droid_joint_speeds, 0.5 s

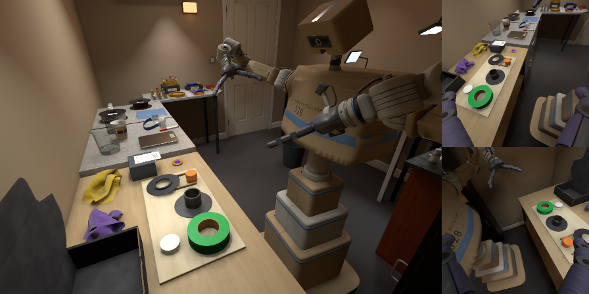R joints 118 66 -81 116 -50 47 -163, 336 -170 369, 5 84 -54, 95 -21 -23, 126, tips 0 -101 126, 0 101 130. L joints 75 76 -34 132 -62 26 -171, 354 213 313, 36 -75 -55, -91 -42 -3, 126, tips 0 100 127, 0 -102 128. Torso joints 498. Base. Camera 691 646 542, -28 -85 -45, -94 33 -3

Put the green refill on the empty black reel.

[0.00, 0.01, 0.01, 0.02, 0.00, 0.00, 0.01, 0.00, 0.000, 0.000, 0.000, 0.000, 0.000, 0.000, 0.00, 0.01, 0.01, 0.02, 0.01, 0.01, 0.01, 0.00, 0.000, 0.000, 0.000, 0.000, 0.000, 0.000, 0.000, 0.194, 0.003, 0.286]
